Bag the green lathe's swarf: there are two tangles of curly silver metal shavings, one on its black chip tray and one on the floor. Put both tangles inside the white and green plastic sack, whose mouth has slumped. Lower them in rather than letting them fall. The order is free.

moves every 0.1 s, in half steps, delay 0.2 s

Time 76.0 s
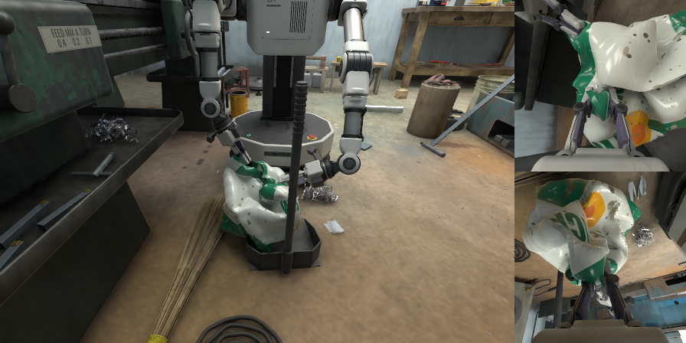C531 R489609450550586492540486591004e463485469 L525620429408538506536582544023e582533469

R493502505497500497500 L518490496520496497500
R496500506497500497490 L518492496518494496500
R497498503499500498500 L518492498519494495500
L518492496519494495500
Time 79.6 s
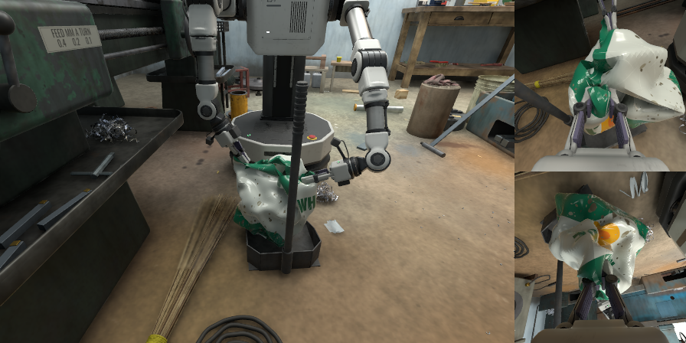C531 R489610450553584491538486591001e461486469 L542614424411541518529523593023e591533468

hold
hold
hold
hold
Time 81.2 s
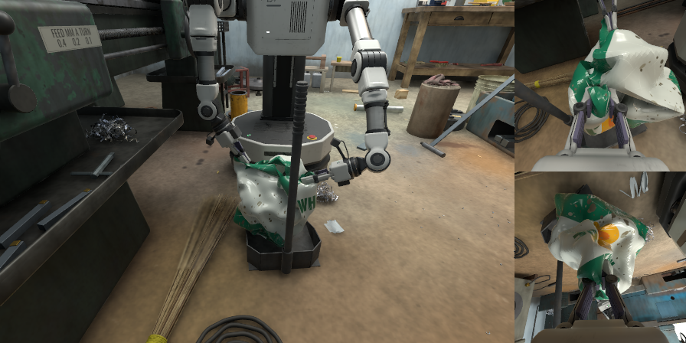C531 R491611450553584491539486591001e463487469 L541615425411542518530523593023e591534469

R525514504 L490518508e497558539
R527514503 L488514507e497566548
R527512503 L490508508e497552537
R526512501 L496502506
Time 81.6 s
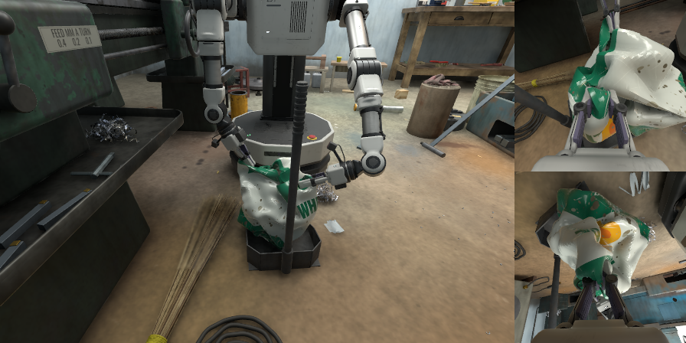C531 R496614450552585491539486591001e467490469 L539619426411543518530523593022e590543475

R518508502
hold
L499496503500500500500
R501498502
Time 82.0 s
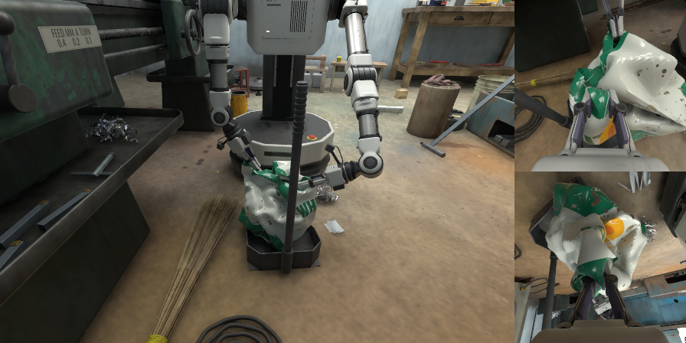C531 R499616451552585491540486591001e471492469 L539619426411542517529524593022e590546478

hold
hold
hold
hold
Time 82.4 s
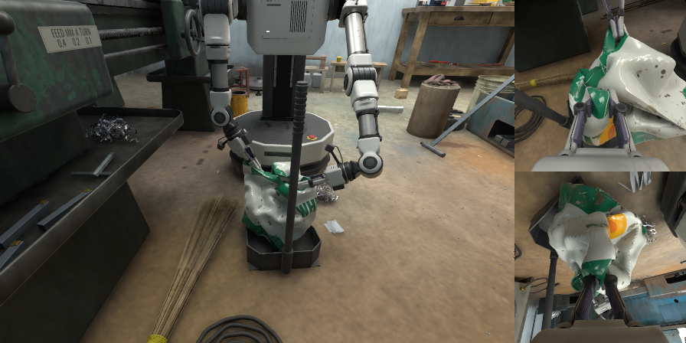C531 R499616451552585490540486591000e471492469 L539619426411542517529524593022e590546478

hold
hold
L501496504
hold
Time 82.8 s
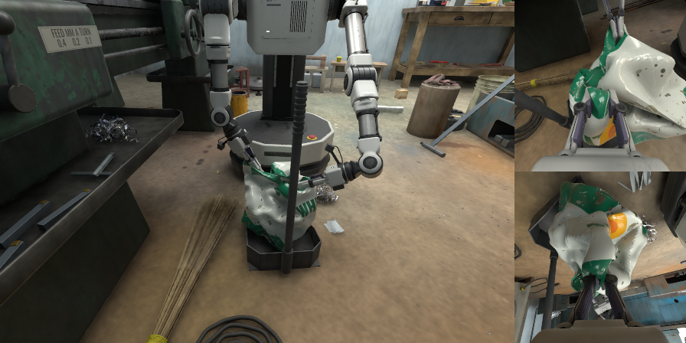C531 R499616451552585490540486591000e471492469 L539619426411542517529524593022e590546478

hold
hold
hold
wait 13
R500498500500500500540
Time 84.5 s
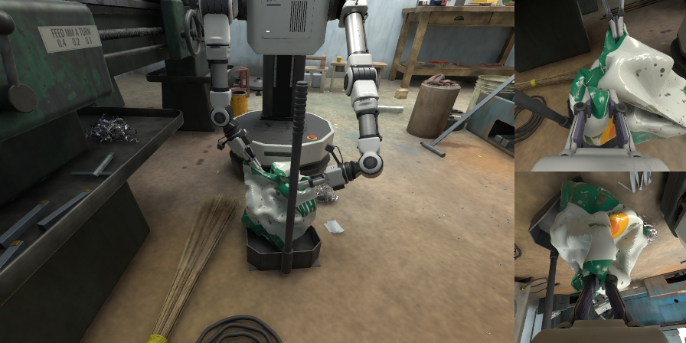C531 R499616451552585490540486591000e471492469 L539619426411542517529524593022e590546477

R500498500500500500540
R501498502500500500540
R499498503500500500540
R501498502500500500540 L499496503500500500490
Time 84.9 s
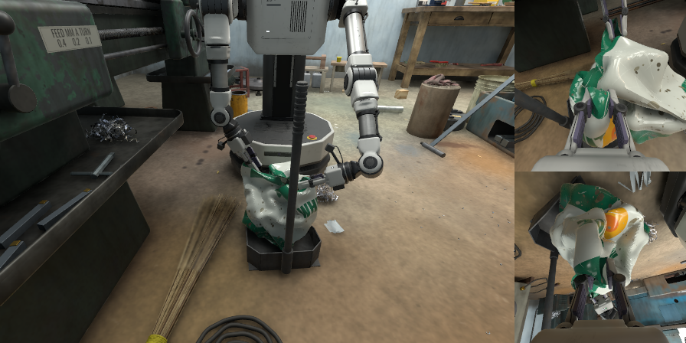C531 R499616451552585491540486591042e471492469 L539619426411542517529524593022e590546477

R500498500500500500539
L500496504500500500490
L501496504500500500490
L501496504500500500490
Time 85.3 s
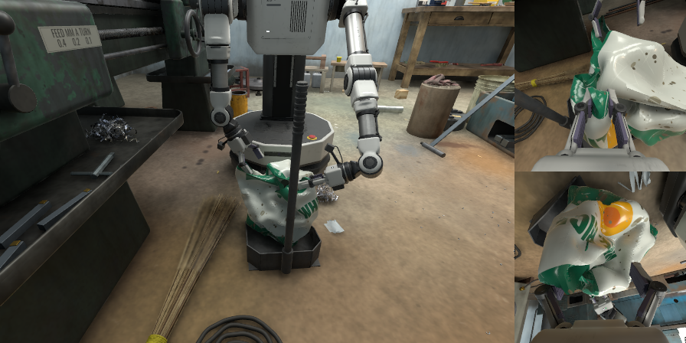C531 R499616451552585491539486591095e471492469 L539619426411542517529524593020e590546478

hold
hold
hold
hold
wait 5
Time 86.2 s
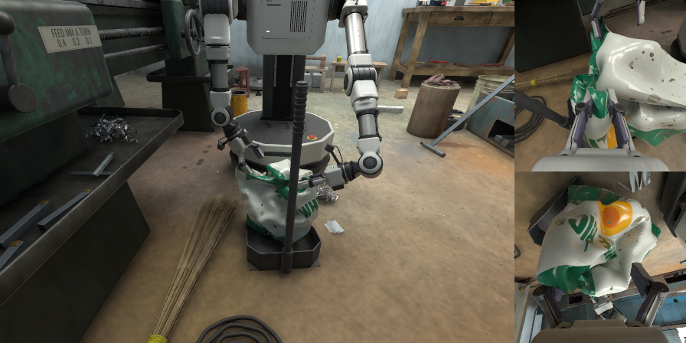C531 R499616451552585491539486591095e471492469 L539619426411542517529524593019e590546478

hold
hold
hold
hold
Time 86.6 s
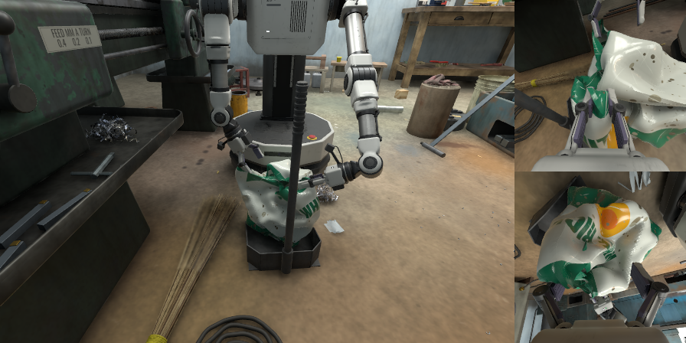C531 R499616451552585491539486591096e471492469 L539619426411542517529524593019e590546478

hold
hold
hold
hold
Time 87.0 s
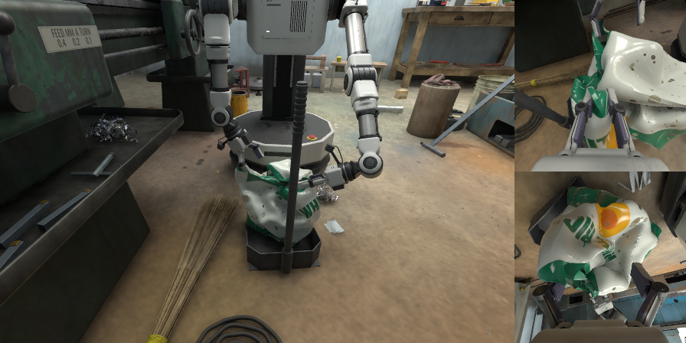C531 R499616451552585491539486591096e471492469 L539619426411542517529523593020e590546478

hold
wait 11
R499498503498500501460
R499498503498500501460
R499498503500500500460
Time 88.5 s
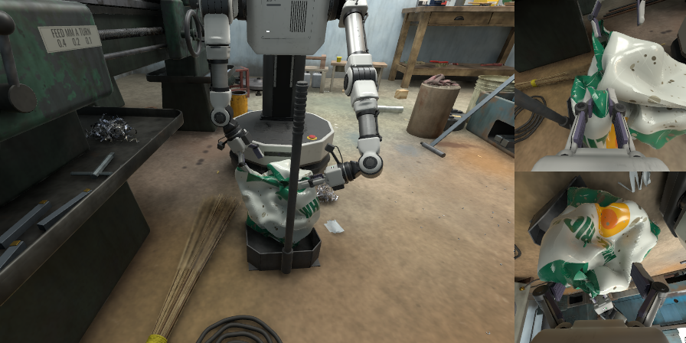C531 R499616451552585490539486591089e471492469 L539619426411542517529524593019e590546478

R500498500500500500460
R500498500500500500460
R501498502500500500460
R501498502500500500474
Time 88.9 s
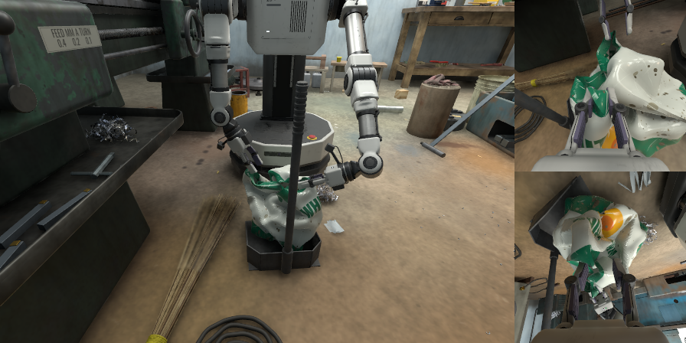C531 R499616451552585490539486591026e471492469 L539619426411542517529524593020e590546478

hold
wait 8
R498500501
hold
hold
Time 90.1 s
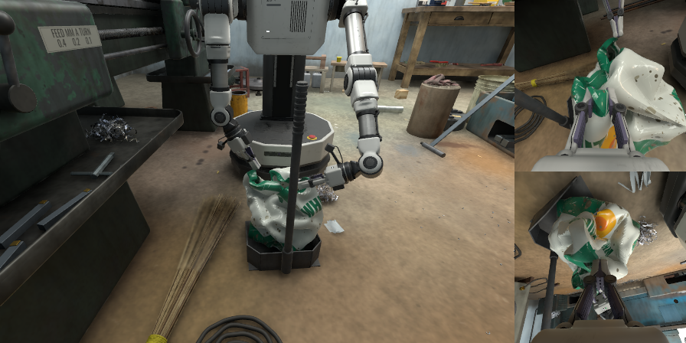C531 R499616451552585491539486591000e471492469 L539619426411542517529524593019e590546478

hold
hold
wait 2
L501498504
R499496503e500502500 L501506504e500512500
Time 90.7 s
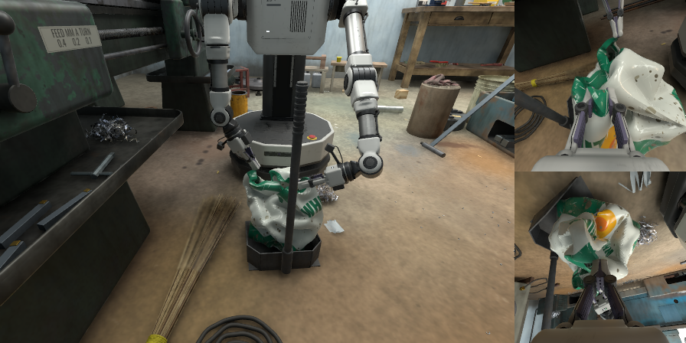C531 R499616451552585491539486591000e471492469 L539619426411542517529524593019e590546478

Re502502499 L501518502e500524500
Re502502499 L499528503e499534498
Re504502499 L499532503e499538498
Re503504501 L499534503e500540500
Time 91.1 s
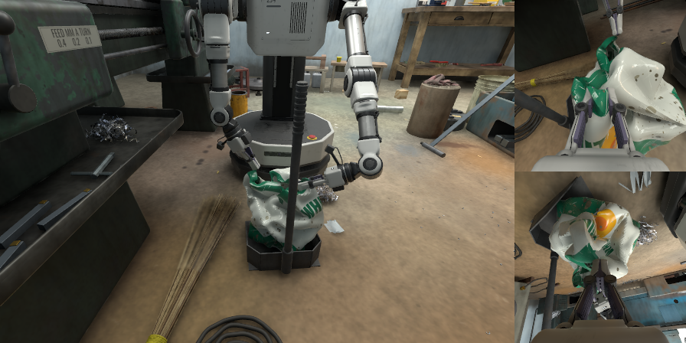C531 R499616451552585490539486591000e471492469 L539622426411542517529524593019e590550477

Re503504501 L501536504e500542500
Re503506501 L501536504e500540500
Re503506501 L501532504e500536500
R502500499e503506501 L499524503e500528500
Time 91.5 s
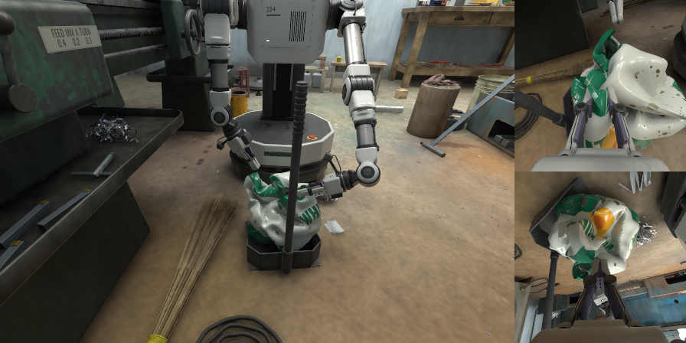C531 R499616451552585490540486591000e472492469 L539630426411542517529524593019e590557477

L499514503e500518500
R500500500
hold
hold
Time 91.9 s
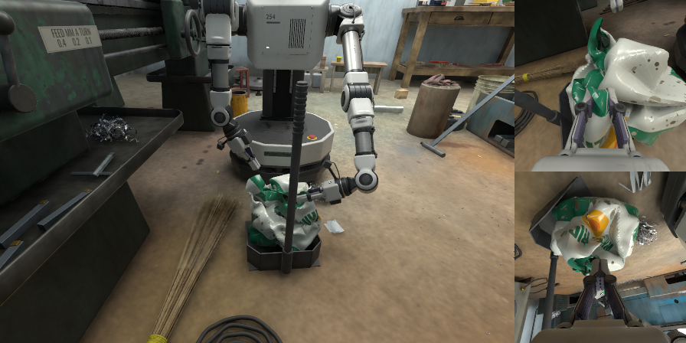C531 R499616450552585490539486591000e472492469 L539634426411542517529523593020e590561477

hold
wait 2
R493500492 L497496497498500494500e494472479
R484502480 L493496494498498490500e488446457
R479504472 L490494491499498485500e483438455
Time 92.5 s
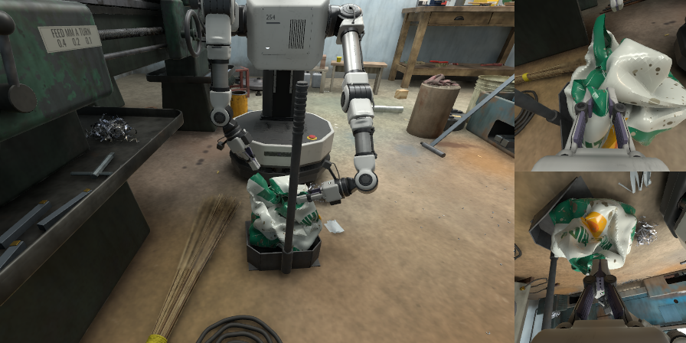C531 R499616450552585491539486591000e472492469 L539634426411542517529523593019e590560476

R479504472 L488494492501500485500e483452470
R479502472 L488494490500500483500e484466480
R482502475 L490494489499500485500e484472487
R487500483 L492494490499498485500e487474488
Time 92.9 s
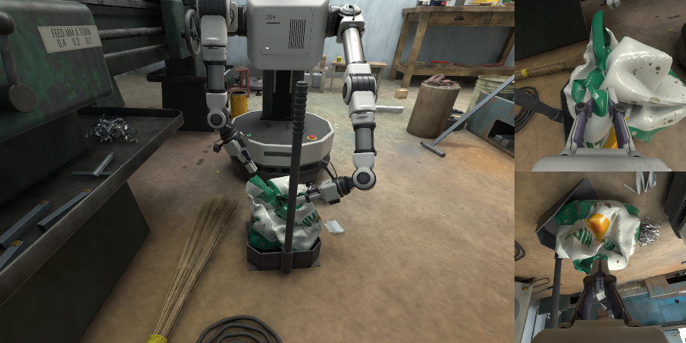C531 R495617445552585491539486591000e468494469 L537634424415549516530521593020e587549469

L493494492500498487500
L493494494
hold
L500498500499500498500
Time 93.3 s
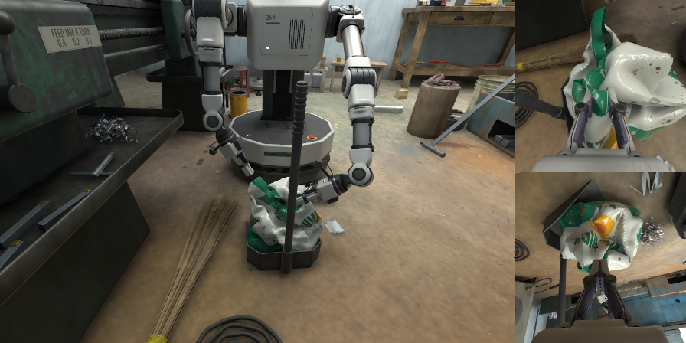C531 R493617442552585491539486591000e466495469 L535633422419557515531519593020e584545467

hold
hold
hold
hold
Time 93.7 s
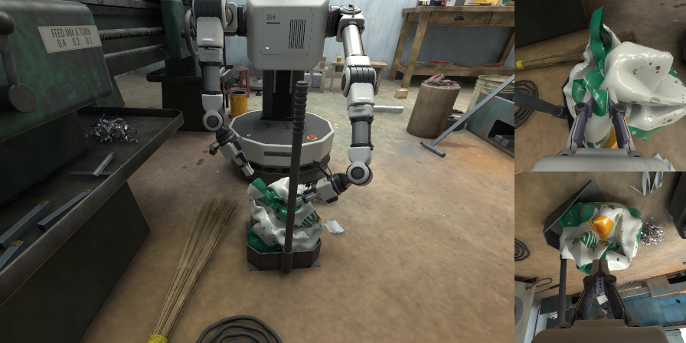C531 R493617442552585491539486591000e466495469 L535633421420557515531518593020e584545467

hold
hold
hold
L500498504500500500540
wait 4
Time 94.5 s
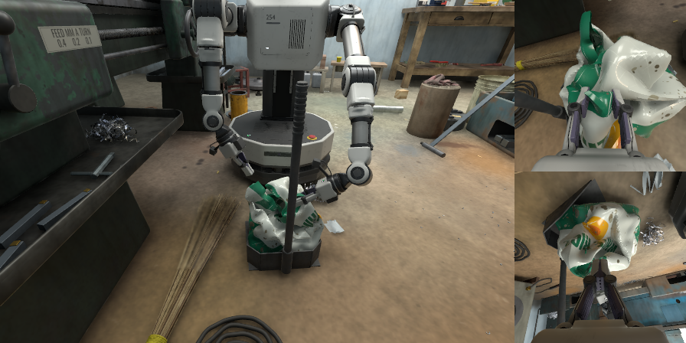C531 R493617442552585491539486591000e466495469 L535633421419557515531518593055e584545467

hold
hold
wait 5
L508490499
L518484498
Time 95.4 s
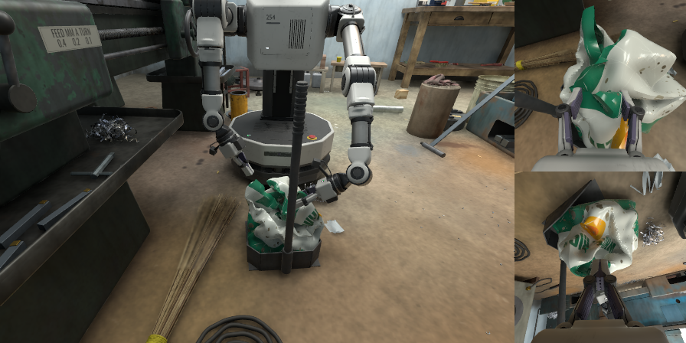C531 R493617442552585491539486591000e466495469 L535633421420557515531518593060e584544467

L524480495
L523482498
L515486499
hold
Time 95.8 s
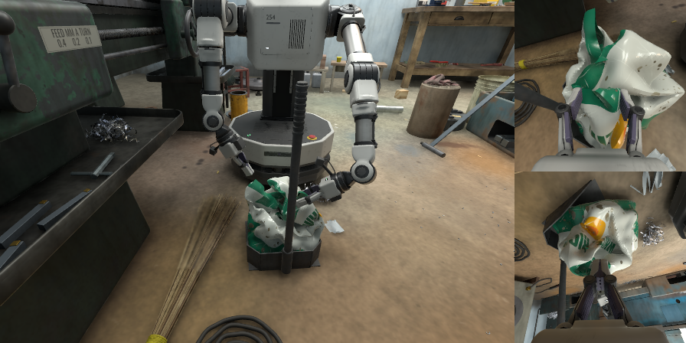C531 R493617442552585491539486591000e466495469 L539631421419557515531518593060e586541465

hold
hold
hold
hold
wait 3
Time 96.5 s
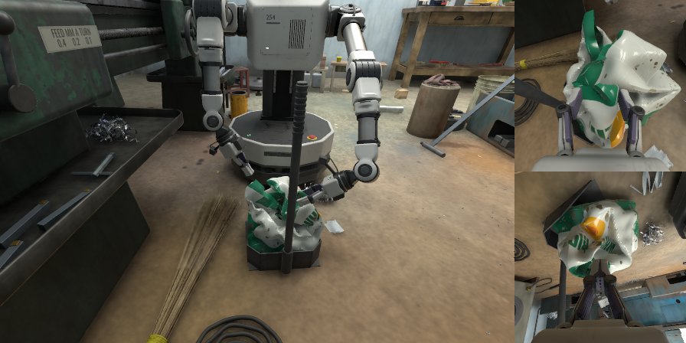C531 R493617442552585491539486591000e466495469 L539630420420557515531518593060e587540464

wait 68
R495496498497494499540 L503498508500500500460
R488494492495486498540 L505500513500500500460
R482492487494478496540 L506500515500500500460
R481490484494474496540 L506500515500500500467
R479488482493472494535
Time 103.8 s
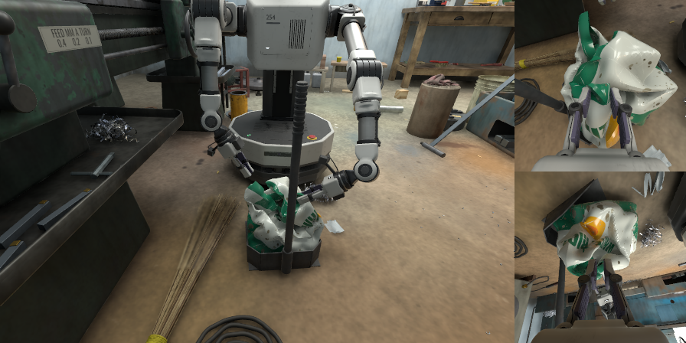C531 R491617441554584493532488594035e464495469 L540630422419557515531518593021e587538464

R478488480492472495500
R477490483492472495500
R479490482492472496500
R484494480492472495500
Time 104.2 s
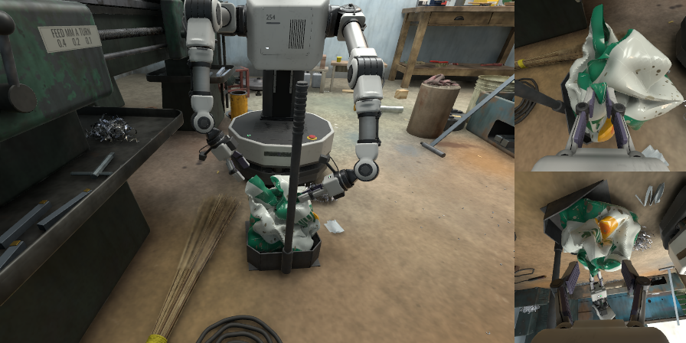C531 R487615437557582499513492599070e459498469 L540631423419557515531518593017e587537463

R492496477493472494500
R504504475493472494500
R514510474495472493500
R519512470495472491500
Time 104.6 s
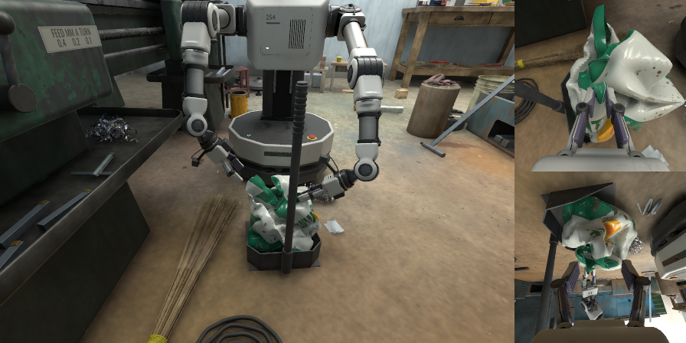C531 R485614433560580507495496600070e457503469 L540631423419557515531518593017e587537463

R519512472495474491500
R516510475495478493500
R513508482496482495500
R507504491
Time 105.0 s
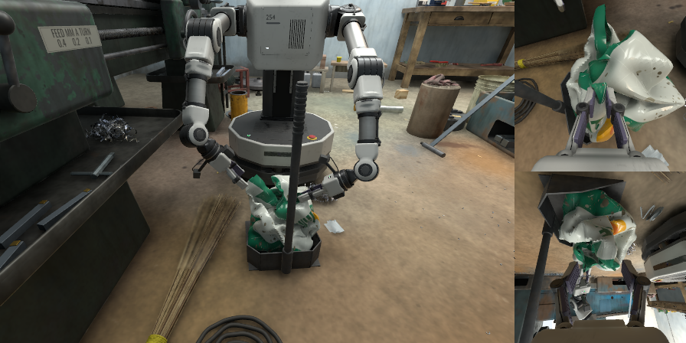C531 R488617428562577515477499597070e460514470 L540631423419557515531518593016e587537463

hold
hold
hold
hold
R504498518
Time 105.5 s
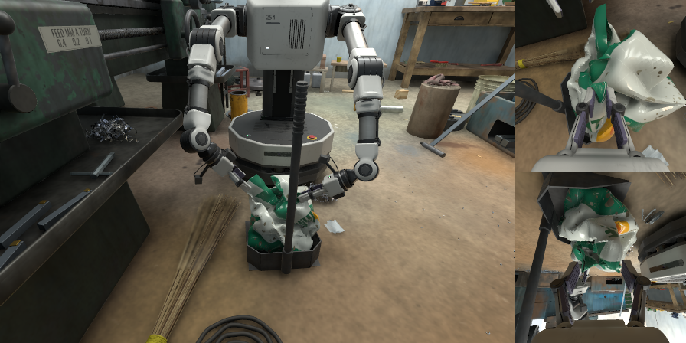C531 R489618426562576517473500596070e460518470 L540631423419557515531518593017e587537463

R509500537
R514500550
R517502551
R519510540
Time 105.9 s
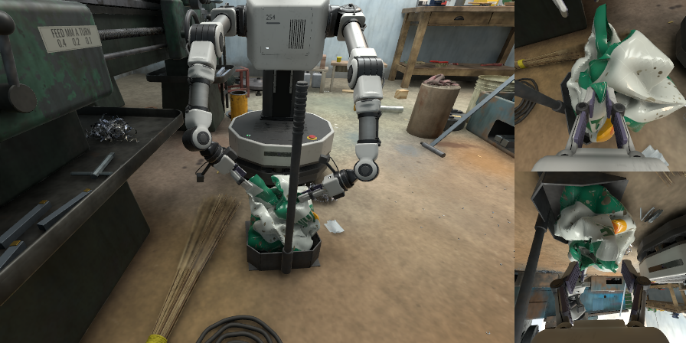C531 R491618433562576517473501596070e461513470 L540631423419557515531518593017e587537463

R521518528
R523524515500498500500
R523526511
R522526509
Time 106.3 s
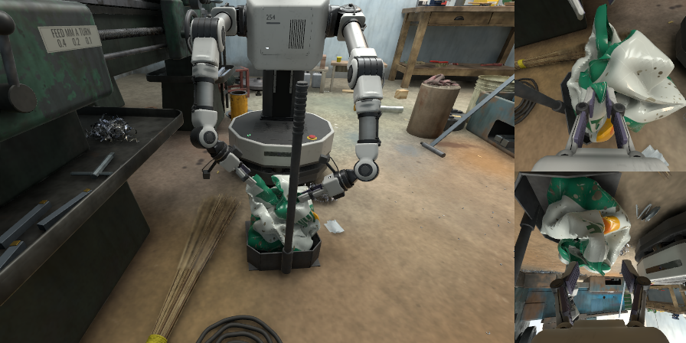C531 R495621437562576517473501596070e463512469 L540631423419557515531518593017e587537463

R520524508
R513514506
hold
hold
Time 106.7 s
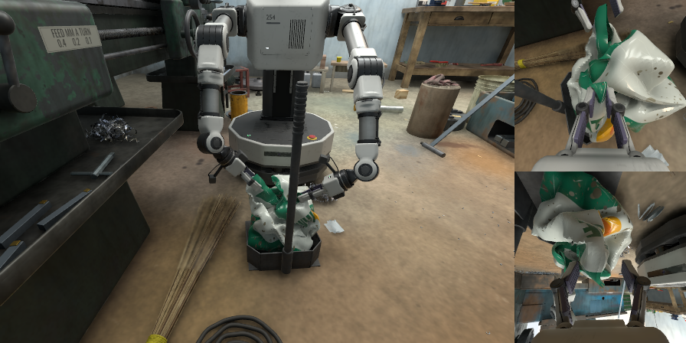C531 R498626439562576518472500596070e466517470 L540631423419557515531518593017e587537463

R500498500
hold
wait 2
R500498500501500502460
R500498500501500502460
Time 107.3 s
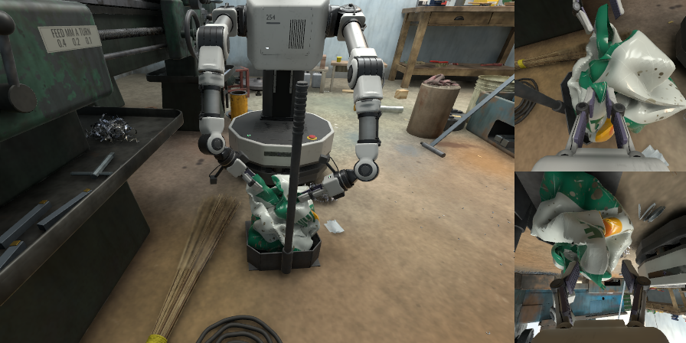C531 R498626439562576518472500596070e466517470 L540631423419557515531518593017e587537463

R500498500500500500460
R501498502500500500460
R501498502500500500490
R501498502500500500470
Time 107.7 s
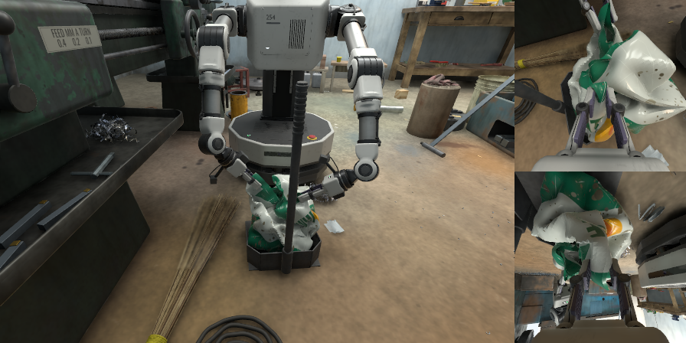C531 R498626439562577518472500596030e466517470 L540631423419557515531518593017e587537463

hold
hold
hold
hold
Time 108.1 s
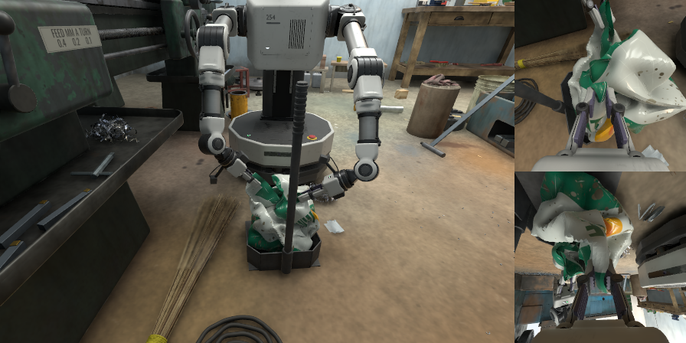C531 R499626439562577518472500596014e466517470 L540631423419557515531518593017e587537463

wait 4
R498496501 L501496504
R496494501 L503494503
R492492501 L507490502
R490490502 L508488499
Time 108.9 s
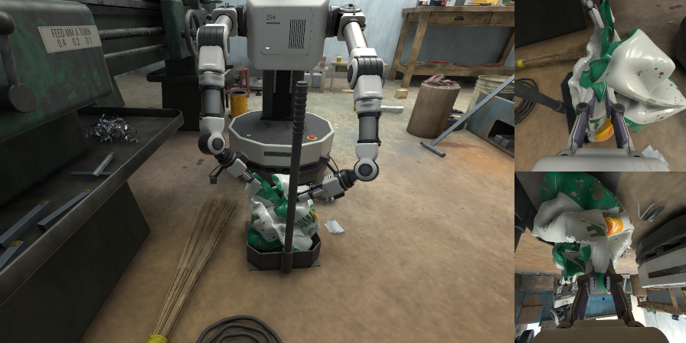C531 R498626439562577518472500596014e466516470 L541630423419557515531518593016e587536463

R490490502 L509488501
R490490502 L509490501
R490490502 L509490501
R490490502 L509490501
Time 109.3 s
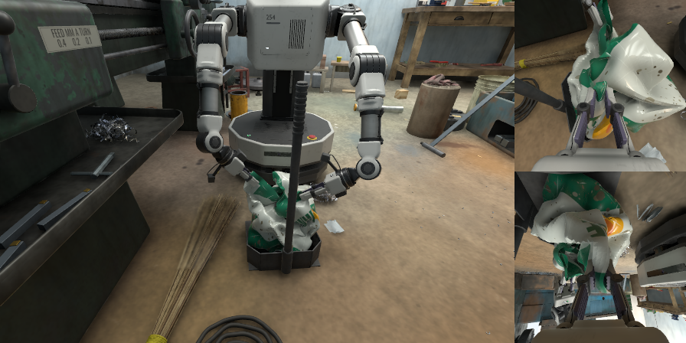C531 R496624439562577518472500596014e465515470 L542629423419557515531518593014e588534462

R490490502 L509488501
R490490502 L507490502
hold
R498496501
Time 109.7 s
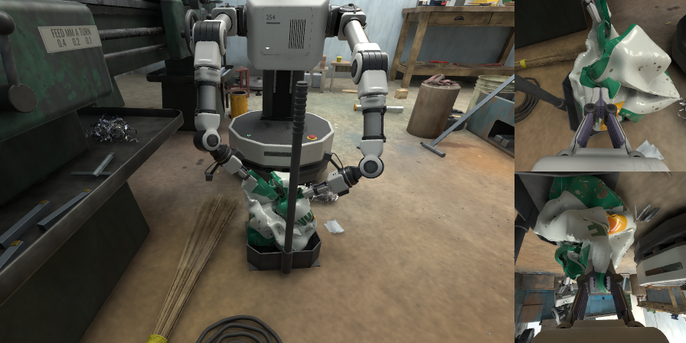C531 R494623439562577518472500596014e463513469 L544627423419557515531518593000e589532461

L501498502
hold
hold
hold
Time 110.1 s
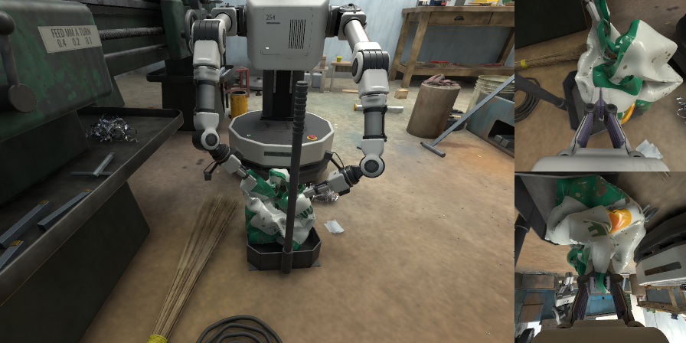C531 R494622439562577518472500596014e463513469 L544627423419557515531518593000e589532461

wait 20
L492488503502498493530
L485480506501498487500
L477468508503498480500
L474464512506496476500
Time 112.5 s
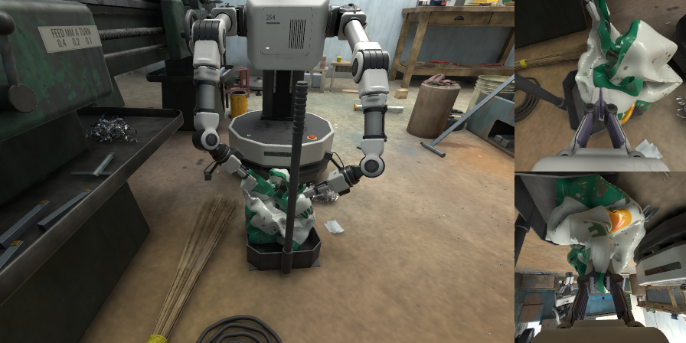C531 R494622439562577518472500596013e463513469 L543626423422560515530516594025e588528460

L468466512505496475500
L465472515503496473500
L461480516502496471500
L459484517502496471500
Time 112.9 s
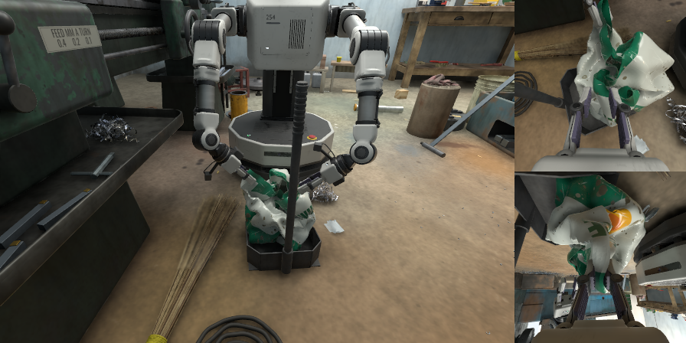C531 R494622439562577518472500596013e463513469 L537620425432572515530509595030e580513458

L457488516500496472500
L458490518501496474500
L465492515501496478500
L474494512501498485500
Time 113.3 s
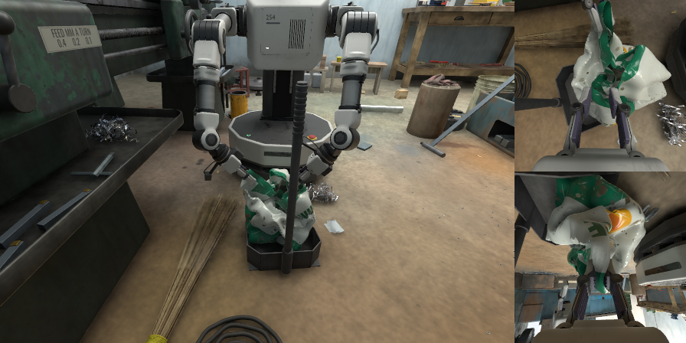C531 R494622439562577518472500596014e463513469 L530618428444582514528503596030e568504459

L485496506499500492500
hold
hold
L501498502500500500500
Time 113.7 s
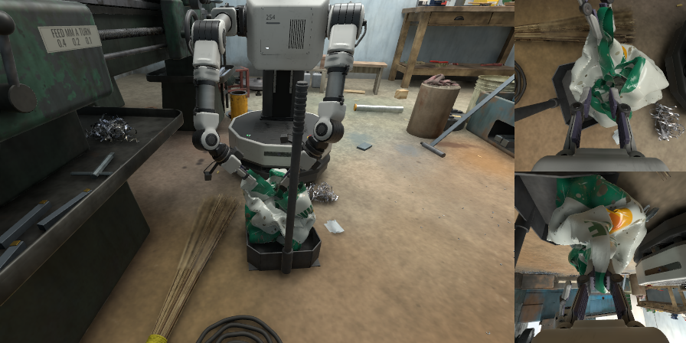C531 R494622439562577518472500596014e463513469 L526617430452587513527500596030e563502461

hold
hold
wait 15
L498498507506502500540
L499500515513504500500
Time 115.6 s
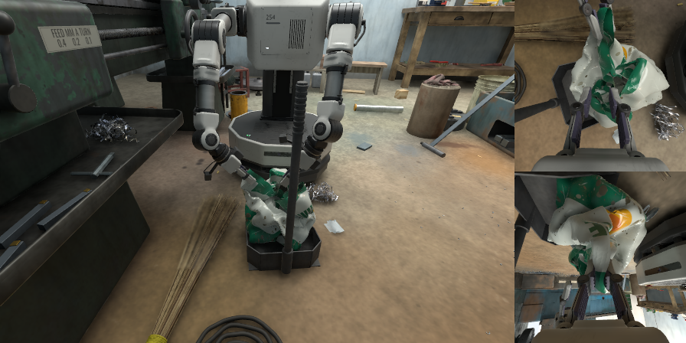C531 R494622439562577518472500596013e463513469 L526617430452587514527500596030e563502461

L499500522518506498500
L498502524520508497500
L498500524521510499500
L498500524521508499500
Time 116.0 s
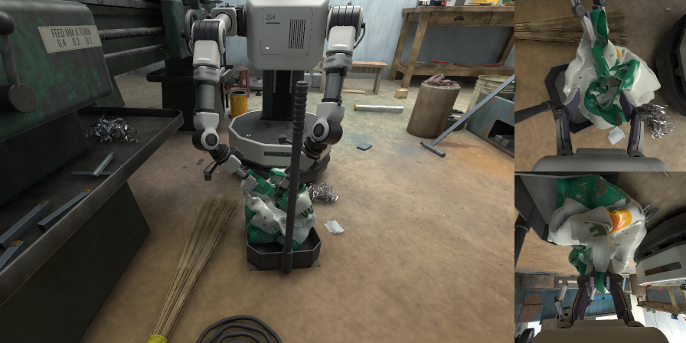C531 R494622439562577518472500596013e463513469 L525618434454585526531489594070e563504461

L498500524521508499500
L498502524521508499500
L498502524521508499500
L498500524521508499500
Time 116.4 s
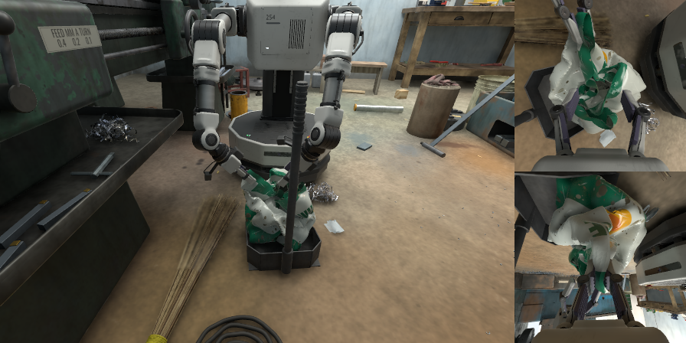C531 R494622439562577518472500596013e463513469 L525618437456582538536477591070e563510461

L496500523519508499500
L496502525519508499500
L495510525515506499500
L492516524508504499500
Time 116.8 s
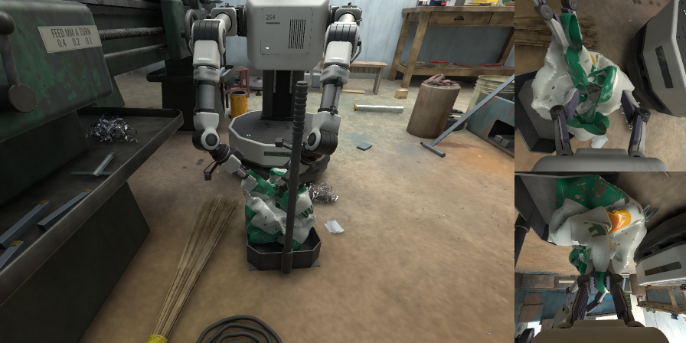C531 R494622439562577518472500596013e463513469 L524619442460575552540464584070e563516462

L488520526
L487520524
L490520525
L494516524
